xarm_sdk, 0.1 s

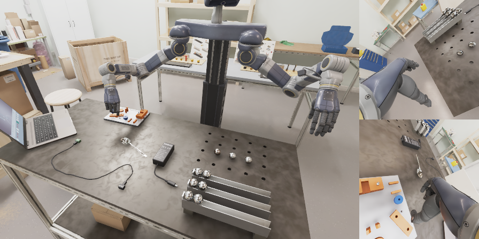R 538 -377 81, 3 -5 -100, 69 72 -1, 37, tips 15 9 119, 16 78 110, 7 44 74, -10 40 66, -22 39 60. L 431 533 205, 0 0 -100, -100 0 0, 96, tips 15 12 123, 21 -106 124, 4 -106 125, -13 -107 122, -28 -104 102. Base. Camera 1225 306 645, -76 -34 -56, -41 91 1
right.set_servo_cartesian([538.0, -377.4, 80.8, -179.2, 3.3, 136.3])
right.set_gripper_position(324)
right.move_thumb(15.3, 9.2, 118.7)
right.move_index(15.8, 77.6, 110.1)
right.move_middle(6.5, 43.8, 74.3)
right.move_ring(-10.1, 40.0, 66.3)
right.move_little(-21.7, 39.0, 59.7)
left.set_servo_cartesian([431.0, 533.5, 205.1, 179.9, 0.0, -90.0])
left.set_gripper_position(850)
left.move_thumb(15.0, 12.0, 123.1)
left.move_index(21.1, -105.6, 124.2)
left.move_middle(4.0, -106.2, 125.3)
left.move_ring(-12.6, -106.9, 121.5)
left.move_little(-28.1, -104.4, 102.2)
base.move(0.0, 0.0, 0.0)

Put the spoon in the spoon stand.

right.set_servo_cartesian([570.2, -329.4, 79.2, -179.2, 5.4, 120.8])
right.set_gripper_position(214)
right.move_thumb(16.3, 20.2, 106.7)
right.move_index(16.8, 68.6, 108.1)
right.move_middle(6.5, 43.9, 74.3)
right.move_ring(-10.2, 40.3, 65.9)
right.move_little(-21.4, 38.9, 59.7)
left.set_servo_cartesian([431.2, 533.6, 204.9, 179.9, 0.0, -90.0])
base.move(0.1, -0.1, 0.0)
